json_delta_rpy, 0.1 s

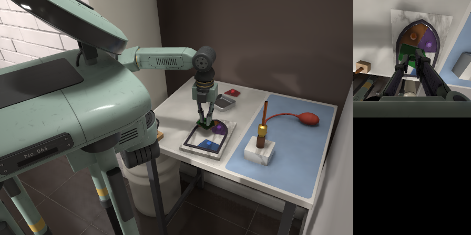R 536 57 85, 1 0 -100, 59 -81 0, 16. Base. Camera 11 -615 698, 42 70 -58, 83 -55 -7

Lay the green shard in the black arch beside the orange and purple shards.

{"arm": {"position": {"x": -4.1, "y": 1.1, "z": -6.4}, "rotation": {"roll": 0.1, "pitch": 0.4, "yaw": 2.8}, "grip": 0.00}}
